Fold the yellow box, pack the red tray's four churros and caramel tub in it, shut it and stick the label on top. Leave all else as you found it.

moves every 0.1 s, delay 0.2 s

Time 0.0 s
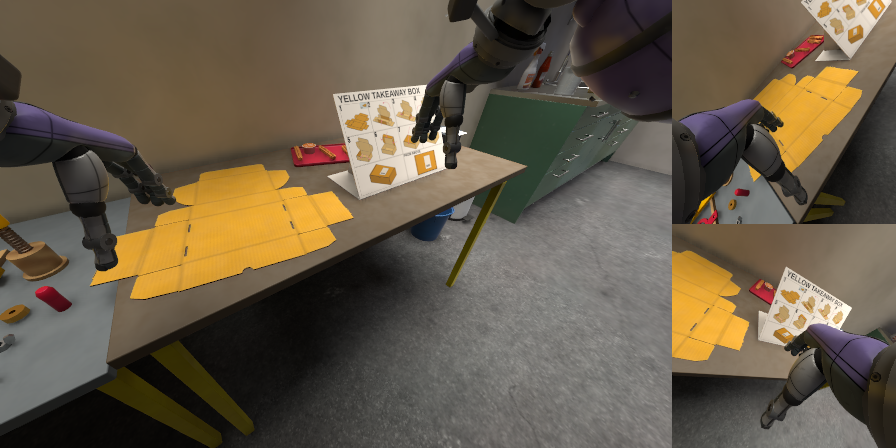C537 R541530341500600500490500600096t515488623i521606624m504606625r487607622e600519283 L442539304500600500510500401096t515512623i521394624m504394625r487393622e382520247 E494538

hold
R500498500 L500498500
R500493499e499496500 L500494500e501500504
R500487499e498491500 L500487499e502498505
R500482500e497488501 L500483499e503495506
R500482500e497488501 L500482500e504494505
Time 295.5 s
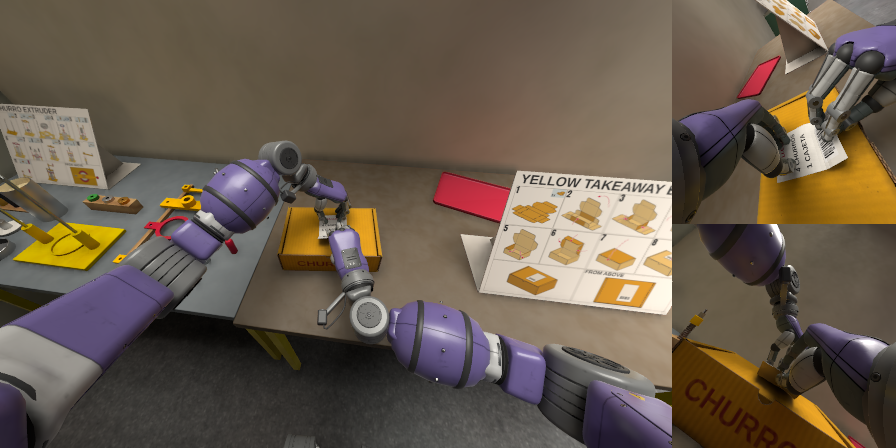C548 R500608337481557580487418556000t515541623i521551625m502550624r489543620e581588257 L499611356501600500403501477024t515473624i521434625m504435624r488433621e435575293 E507548

Rt500499500i500501500m500501500r500501500
Rt500499500i499501500r500501500 Li500497501
Rt500498500i500502499m499502499r500503500 Lm500495502
Rt500497500i500502499m499502499r500503500 Li500497501
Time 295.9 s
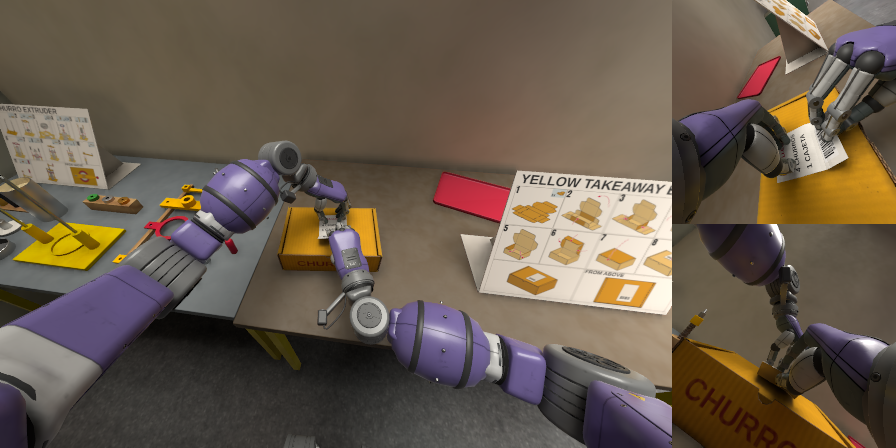C548 R500608337481557580487418556000t515541623i521552625m502551624r488544620e581588257 L499611356501600500403501477024t515473624i521435625m504435624r488433621e435575293 E507548

Rt500493500i500508500m499508500r500508500 Lm500496502
Rt500491501m501508501r499512501 Li499497501
Rt500491502r499509501 Lt500501500
Rt500492501m502503501r500505500
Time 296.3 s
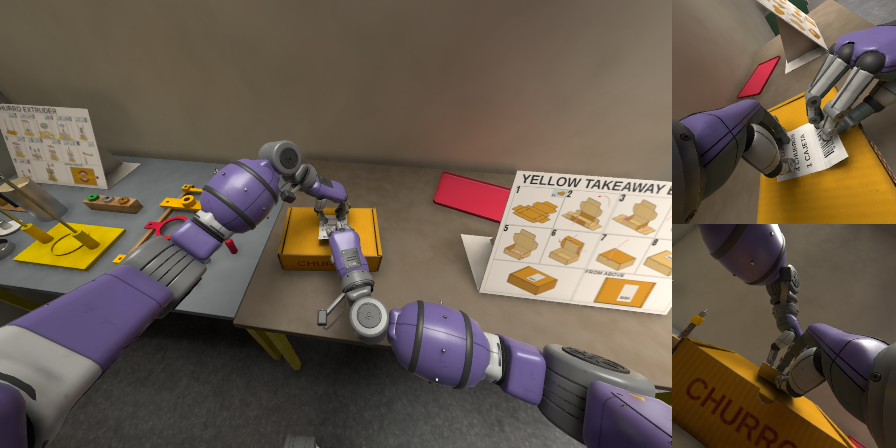C548 R500608337481557580487418556006t515535623i521558625m501556623r488550620e581588257 L499611356501600500403501477024t515472624i521434625m504434625r488433621e435575293 E507548

Rt500494501m502502501r500505501 Lm500496502
Rr500505501 Lt501502501
Lm500495502
Rt499500500
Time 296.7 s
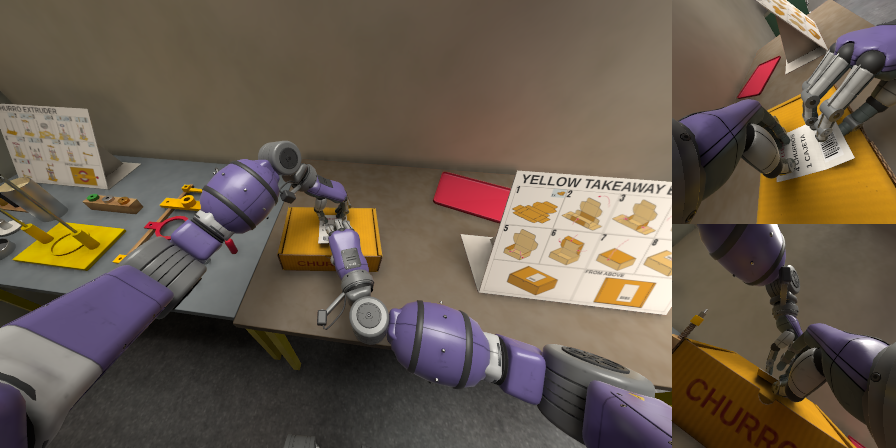C548 R499608337481557580487418556020t515526624i521561625m503561625r488559621e581588257 L499611356501600500403501477024t515473624i521434626m504434625r488433621e435575293 E507548

Rt499502500 Li500496500
hold
R501501500t499503500
R502501495 Lt501503500
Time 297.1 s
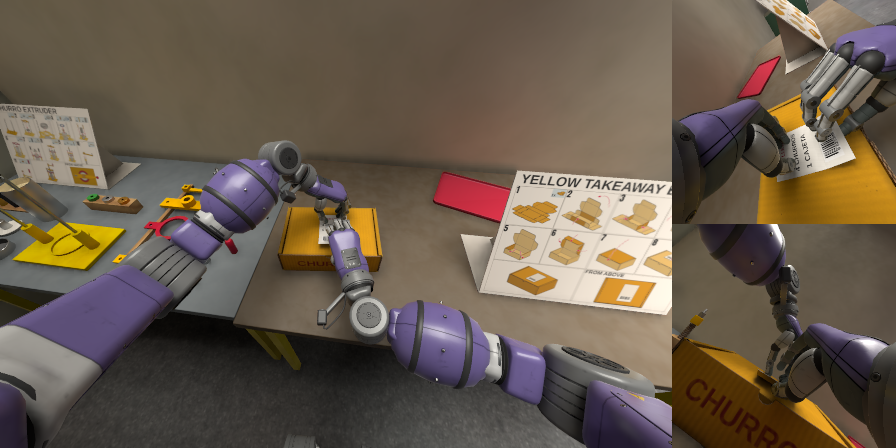C548 R499608337481557580487418556020t515527624i521561625m504562625r487562622e581588257 L499611356501600500403501477024t515472624i521433626m504433625r488433621e435575293 E507548

R503500490t499502500 Li500499500
R503500487t499502500
R503500485 L497510501500500501500i500500501m500495502
R503499483 L497510501t497497500i500501500m500499501
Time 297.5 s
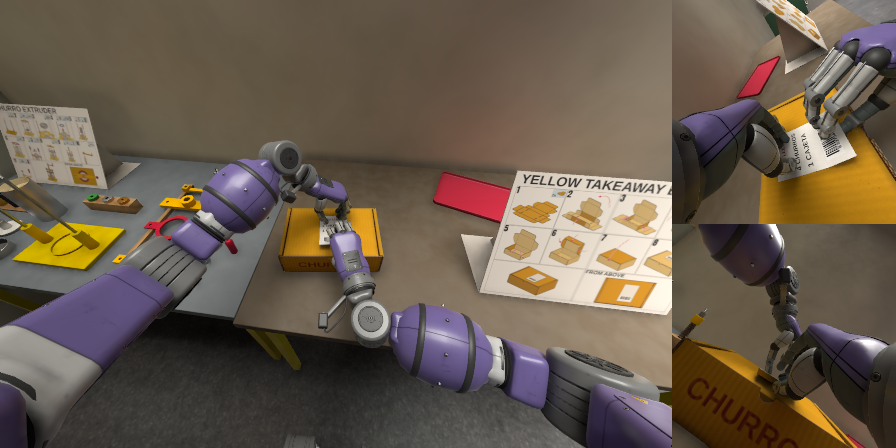C548 R501608335482557580487418556017t514529625i521561625m504562625r487562622e582588254 L499611355501600500403501477026t518473624i521431625m504434625r488433621e435575293 E507548

R506497482 Lt497491498i500504499m500502499
R516489480t501501499 Lt498486497i499507498m500504499
R527481478e531486487 Lt497490497
R533477480 Lt498495499i500503500
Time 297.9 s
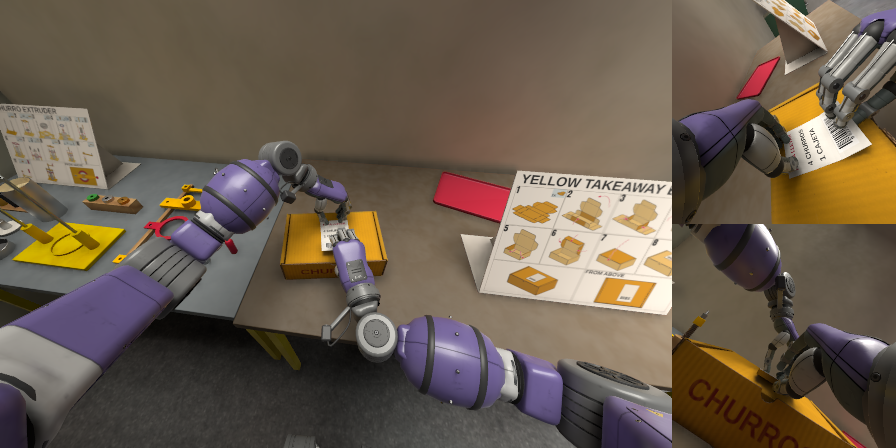C548 R503607328482557580487418556016t514530625i521561625m504562625r487562622e587588250 L499611355501600500403501477019t519468623i521434624m504434625r488433621e435575293 E507548

R530480485t500501500 Lt499501501m500499501
R518488492 Lt498512503i501495502m500495502
Lt498513503i500493502m499494502
R500500501 Lt498515503i500493503m499493502
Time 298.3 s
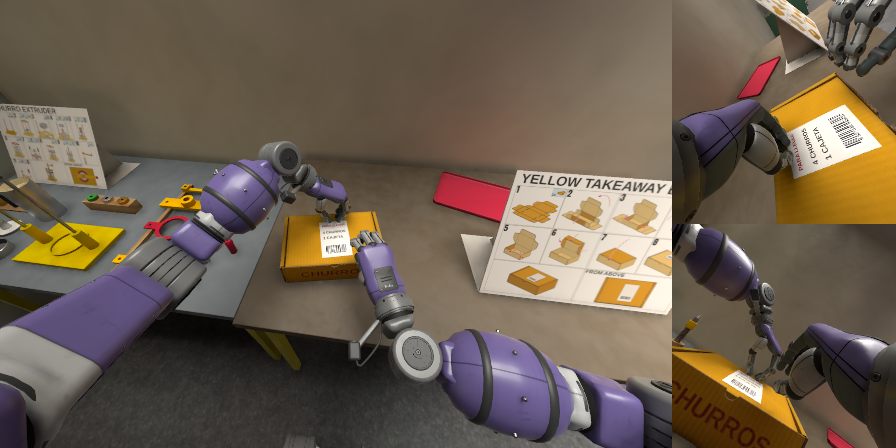C548 R515598320481557580487418556015t515531624i521561625m504562625r487562622e599580244 L499611356501600501403501477008t516461622i521438623m504438624r488433621e434575293 E507548

Lt498515503i500492503m499493502
R505499500 L497506499499499501500t498517503i500491503
R524496498 L497496500499494501500t499515502
R543491496 L499487495499491501500t499513502i501491502m500497501
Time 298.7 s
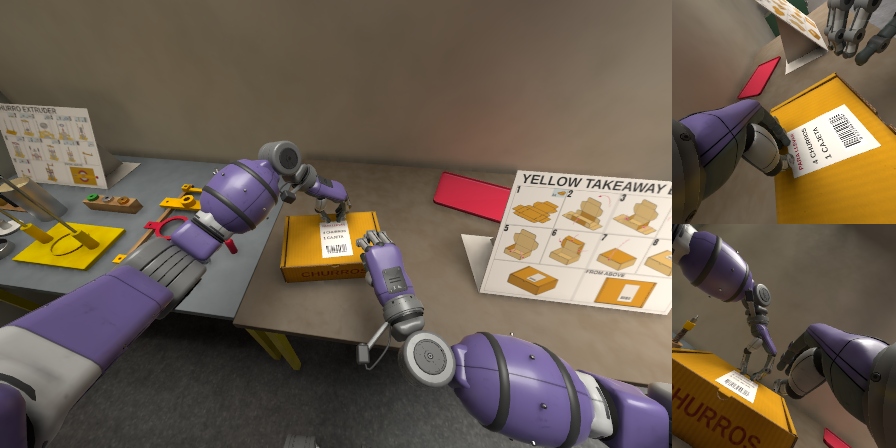C548 R516598320481557580487418556014t515532624i521561625m504562625r487562622e600580244 L499611356501600501403501477019t515469623i521437625m504433625r488433621e434575293 E507548

R551489494 L503488476500494500500t500501500i500497500m500501500
R546490493 L505500462t501494500i500503499m501503500
R527494496 L503513473500499500500t501492499i500505498m501503499
L501518492t501494499i500504499
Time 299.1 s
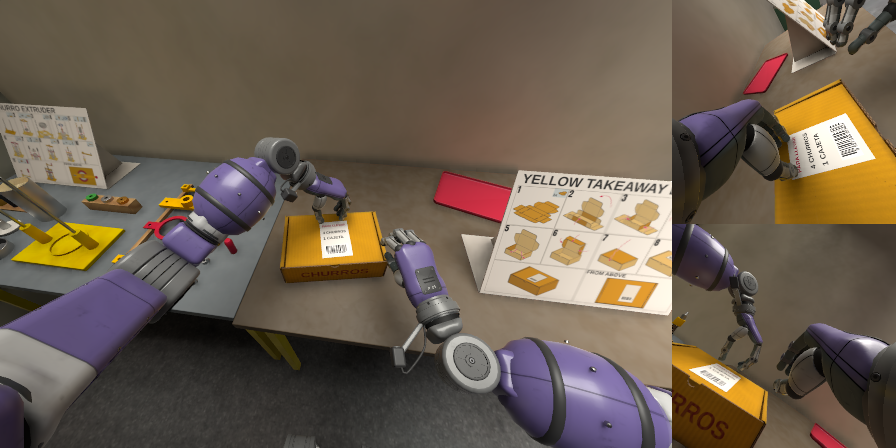C548 R534594317482558580487418556014t515532624i521561625m504562625r487562622e614566233 L499608348500600500405500469036t514481625i521429627m503430626r488433621e429579288 E507548

L500513500
R500501501 L500505500
L499494499
L500485496t499498500m499500500
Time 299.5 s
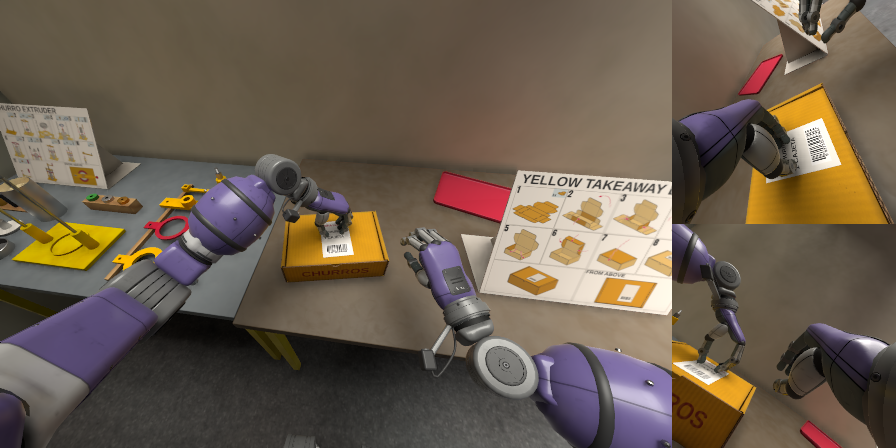C548 R538593316481557580487418556014t515532624i521561625m504562625r487562622e615564232 L500611345501600500405501468027t515475624i521433625m504433625r488433621e429580286 E507548

L502488486
L502501477
L502514483
L501518494
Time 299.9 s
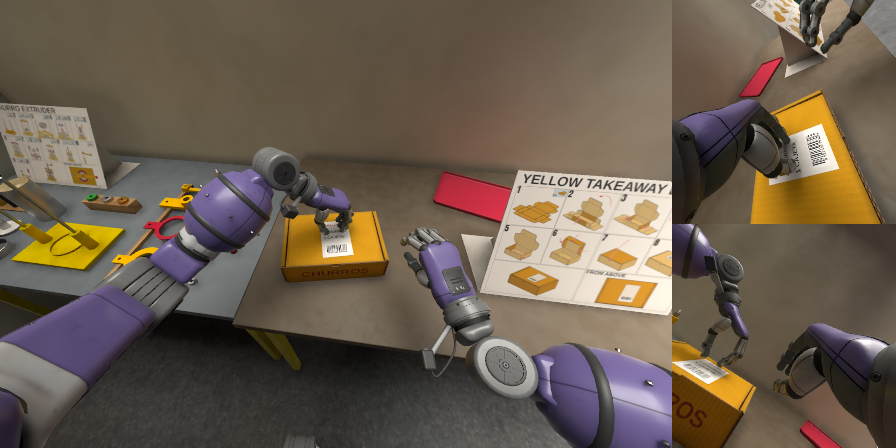C548 R538593316481557580487418556014t515532624i521561625m504562625r487562622e615564231 L500608340500600500405500468025t515473624i521433625m504433625r488433621e426581284 E507548

L500513500
L499504500m501500500
L499494500
L500485497t501500500
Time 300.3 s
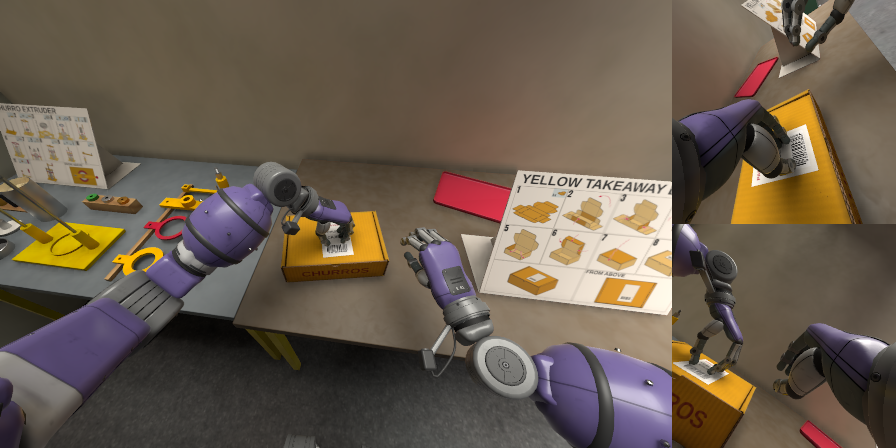C548 R538593316482557580487418556014t515532624i521561625m504562625r487562622e615564232 L501611337501600500405501468025t515473624i521434625m503433625r488433621e426583283 E507548

L502488486
L503501476
L502513482
L501518494
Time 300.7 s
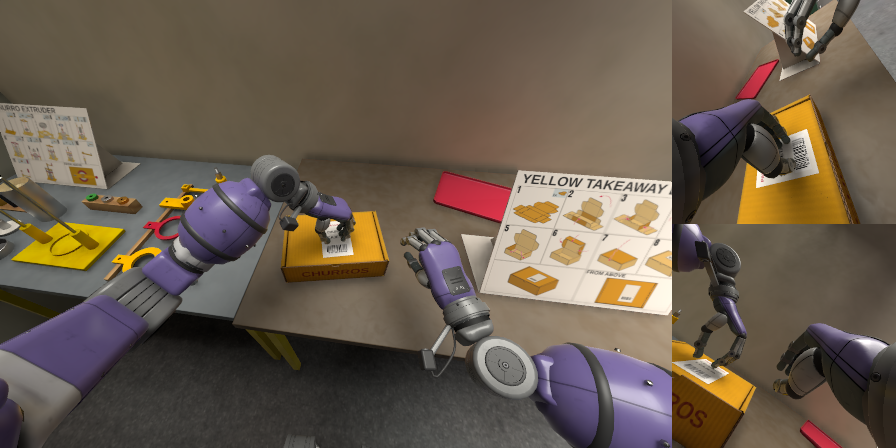C548 R538593316481557580487418556014t515532624i521561625m504562625r487562622e615564232 L501608333500600500405500468025t515473624i521433625m504433625r488433621e424583281 E507548

L500513500
L499503500
L499493500t499500500
L498484501
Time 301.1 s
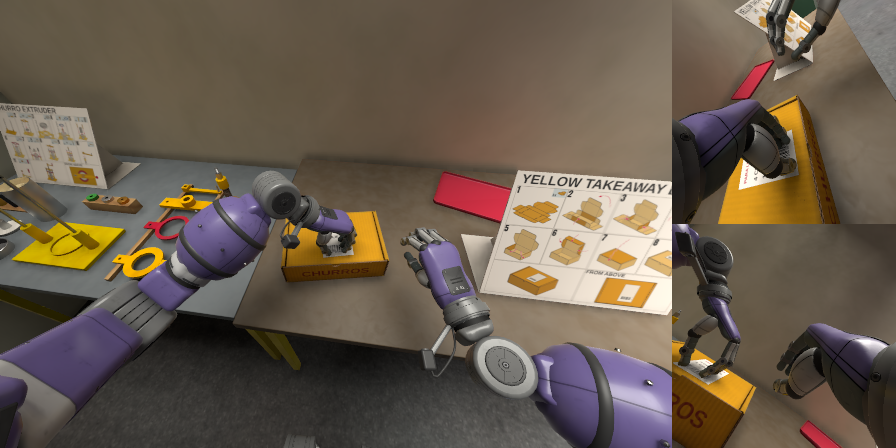C548 R538593316482557580487418556014t515532624i521561625m504562625r487562622e615564232 L502612330501600500405501468025t515473624i521434625m504433625r488433621e424584279 E507548

L490487503
L483501504
L487513503
L496518501
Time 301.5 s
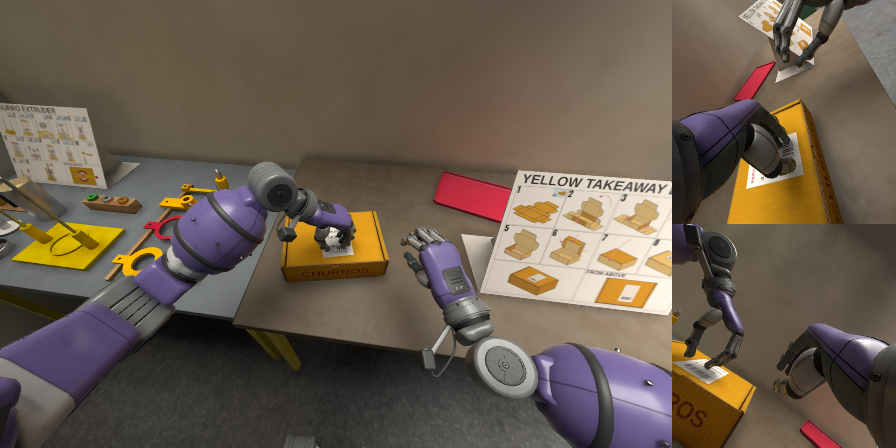C548 R538593316481557580487418556014t515532624i521561625m504562625r487562622e615564232 L498608331500600500405500468025t515473624i521433625m504433625r488433621e421582280 E507548

L500513500
L500503500500500501500
L499492500
L499483503i500498501m499499501
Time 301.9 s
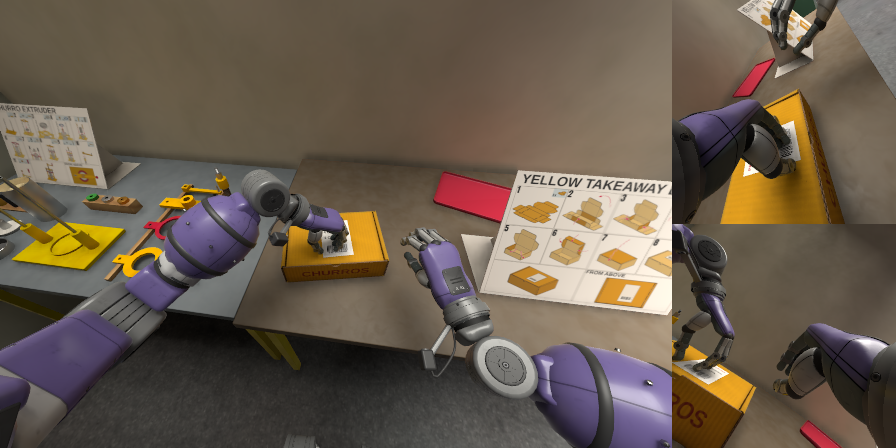C548 R538593316482557580487418556014t515532624i521561625m504562625r487562622e615564232 L497612332501600500405501468024t515473624i521435625m504434625r488433621e420583279 E507548

L499486515i500499500
L498497526
R500500500 L497503532
L497505529
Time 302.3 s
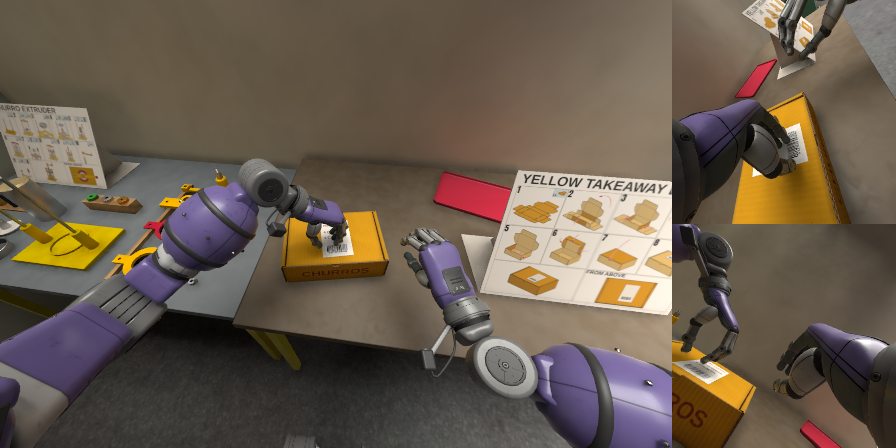C548 R538593316482557580487418556014t515532624i521561625m504562625r487562622e615564232 L496607334500600500405500468026t515473624i521433626m504433626r488433621e421581281 E507548

L498512517
L499517505
L500512500
hold
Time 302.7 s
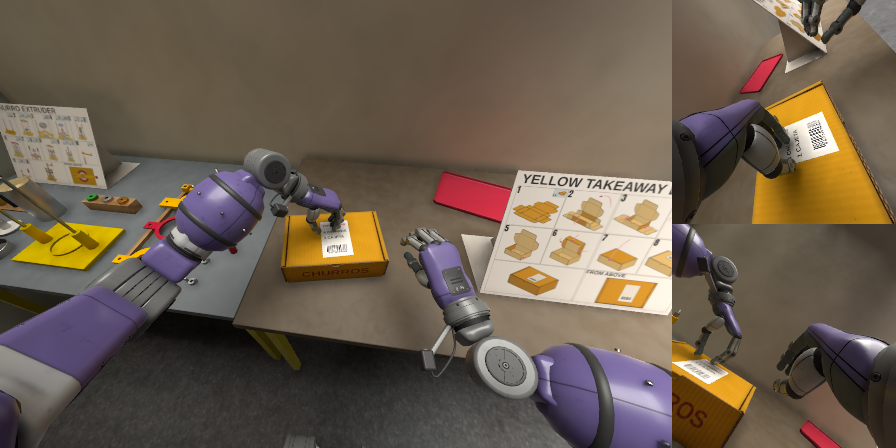C548 R538593316482557580487418556014t515532624i521561625m504562625r487562622e615564232 L495611345500600499405500468025t515473624i521433625m503433625r488433621e426580285 E507548

Lm501499501
Lt501500501
L498507499
Lm500498501
hold
Lm500498501
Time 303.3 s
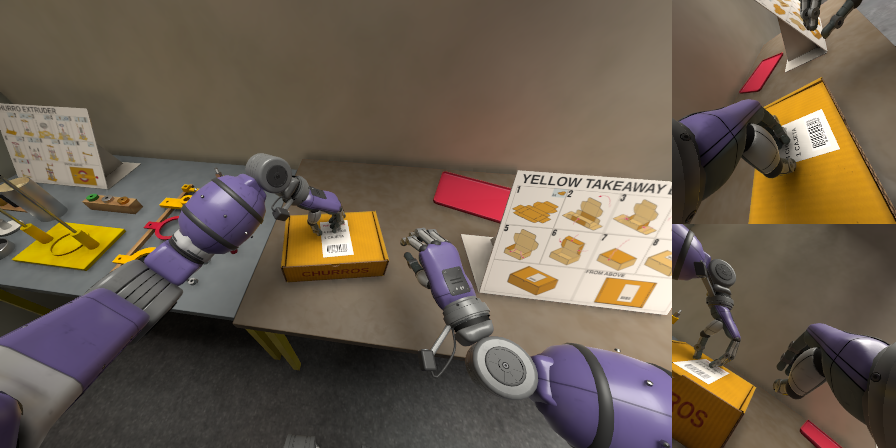C548 R538593316482557580487418556014t515532624i521561625m504562625r487562622e615564232 L495611346501600501405501468024t515473625i521433625m504434625r488433621e426580286 E507548

hold
R500500502 Lt500501500i500499501
hold
Lt500502500
hold
Lm499498501
L498498499t500507500i500492500m499491501r500494500
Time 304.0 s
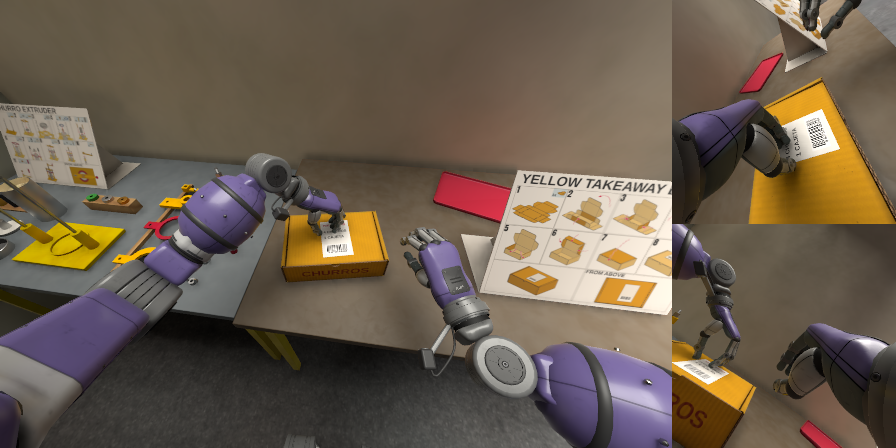C548 R538593317482557580487418556014t515532624i521561625m504562625r487562622e615564232 L495611346501600501405501468024t515473624i521434626m504434625r488433621e426580285 E507548

L498484499t500515500i500485500m499485501r500489500
L491472498i500485500m500483500r500488500
L477469496t500508500i500492500m500493499r500492500
L466473494t500502500i500499500m501499499
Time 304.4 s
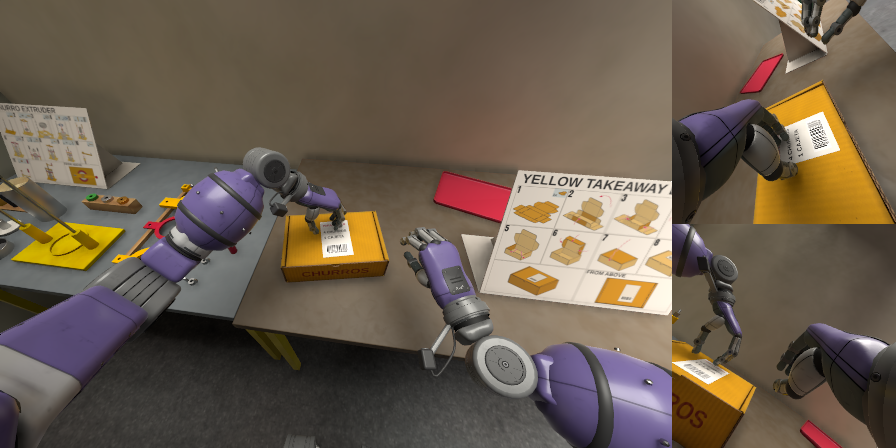C548 R538593317481557580487418556014t515532624i521561625m504562625r487562622e615564232 L494605345500600500405500468050t515485625i521421626m503420626r488423622e424578286 E507548

L461478493
L458480493m500502500
L459481493m500501500
L469485495
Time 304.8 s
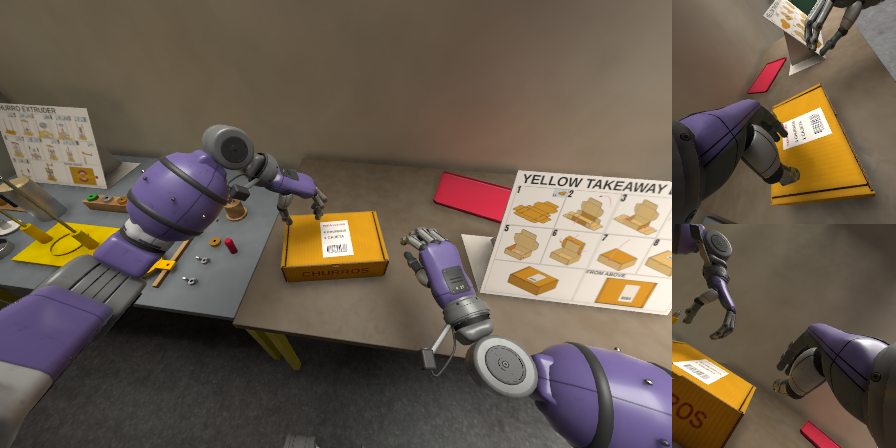C548 R538593317481557580487418556014t515532624i521561625m504562625r487562622e615564232 L477594342500600500405500468053t515487624i521420626m504419625r488420622e412573283 E507548

L486493498
hold
hold
hold
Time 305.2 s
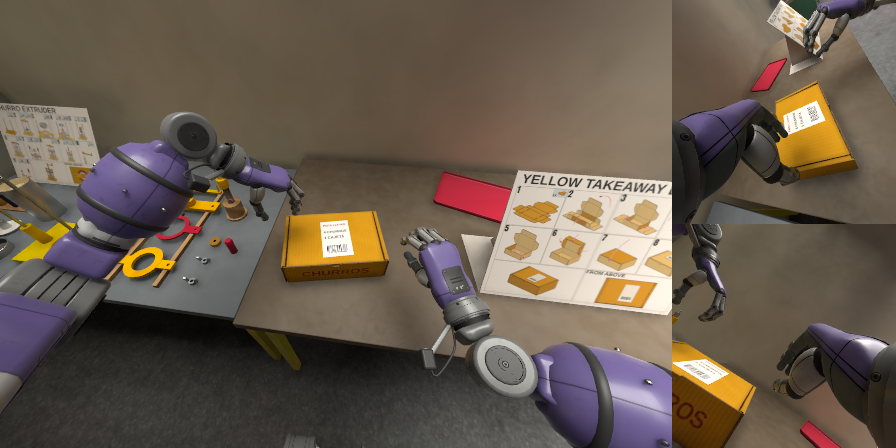C548 R538593317482557580487418556014t515532624i521561625m504562625r487562622e615564232 L469590341500600500405500468052t515487625i521420626m504419625r488420622e407570281 E507548

hold
hold
hold
hold
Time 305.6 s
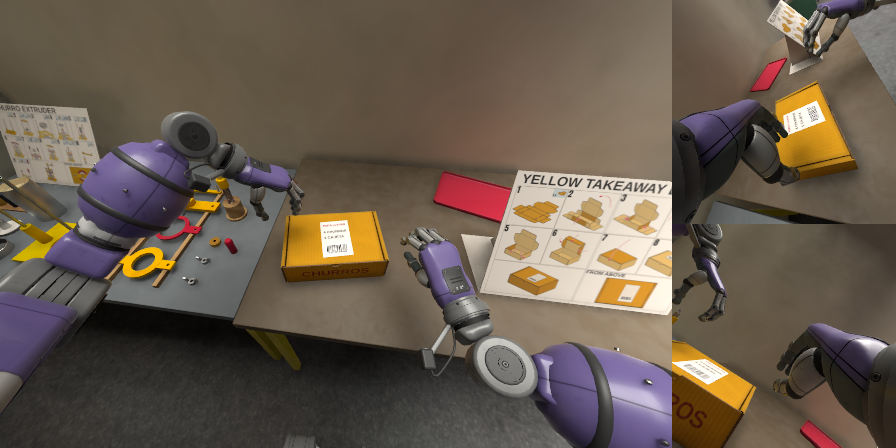C548 R538593317482557580487418556014t515532624i521561625m504562625r487562622e615564232 L469590341500600500405500468052t515487625i521420626m504419625r488420622e407570281 E507548

hold
hold
hold
hold
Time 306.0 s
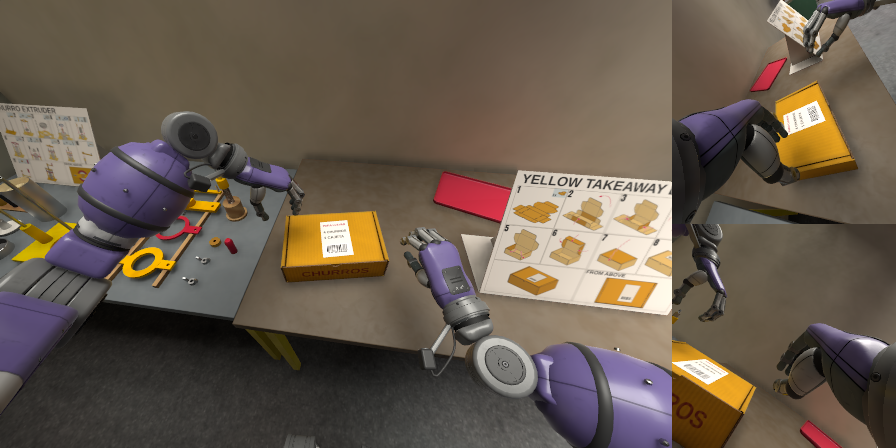C548 R538593317482557580487418556014t515532624i521561625m504562625r487562622e615564232 L469590341500600500405500468052t515487625i521420626m504419625r488420622e407570281 E507548

done
